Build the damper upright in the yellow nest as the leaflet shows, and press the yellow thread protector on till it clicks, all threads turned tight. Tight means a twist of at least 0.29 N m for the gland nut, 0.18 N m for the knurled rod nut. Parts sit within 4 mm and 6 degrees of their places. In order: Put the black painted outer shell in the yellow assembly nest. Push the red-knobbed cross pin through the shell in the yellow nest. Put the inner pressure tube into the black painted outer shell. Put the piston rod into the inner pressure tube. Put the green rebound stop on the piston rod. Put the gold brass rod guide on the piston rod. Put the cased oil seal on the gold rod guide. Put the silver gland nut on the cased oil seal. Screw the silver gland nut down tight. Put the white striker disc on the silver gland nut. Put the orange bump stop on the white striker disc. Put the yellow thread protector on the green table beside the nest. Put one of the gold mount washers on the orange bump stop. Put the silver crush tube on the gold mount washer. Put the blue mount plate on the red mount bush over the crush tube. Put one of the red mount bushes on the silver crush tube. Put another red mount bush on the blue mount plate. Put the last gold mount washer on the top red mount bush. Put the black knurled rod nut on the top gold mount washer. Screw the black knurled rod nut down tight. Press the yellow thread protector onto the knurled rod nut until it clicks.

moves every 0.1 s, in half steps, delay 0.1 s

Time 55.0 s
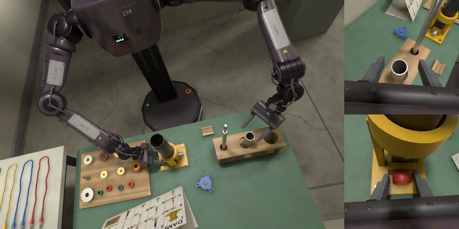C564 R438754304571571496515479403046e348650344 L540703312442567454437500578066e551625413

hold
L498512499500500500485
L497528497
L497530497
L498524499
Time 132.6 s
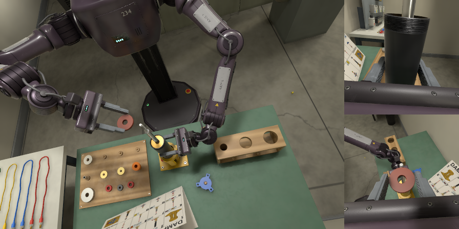C564 R439631307574567492489500401051e324601353 L445704305402510485485500599060e526651386

hold
R523500500
R544504498
R552506498
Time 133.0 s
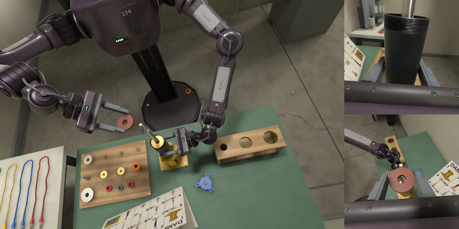C564 R440631307574566492489500401051e325601352 L445704305402510485485501599060e526651386

R544508498
R527512501
R508520502
R499538504500500500500
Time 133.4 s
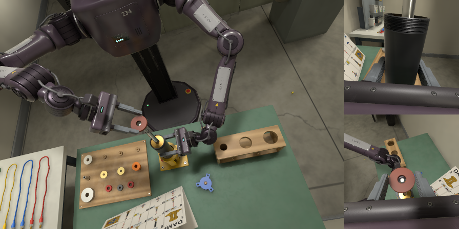C564 R449633306574567492489500401051e332600347 L445704305402510485485500599060e526651386

R498554501
R499560502
R501558502
R501546504
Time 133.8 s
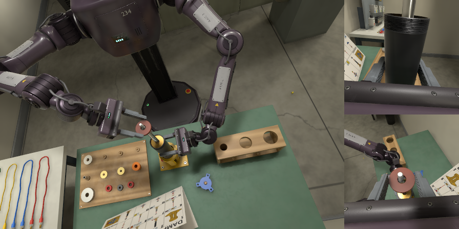C564 R450644305574567492489500401051e331605347 L445704305402510485485500599060e526651386

R499538504
R499550502e501512496
R499570502
R499584502
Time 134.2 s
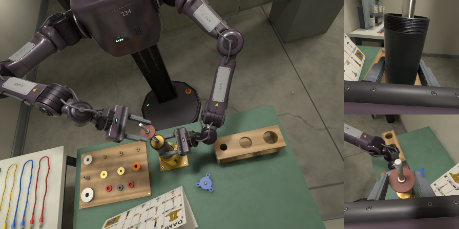C564 R450656305574567492489500401051e331609346 L445704305402510485485501599060e526651386

R498590501
R499580502
R499566502
R499542502
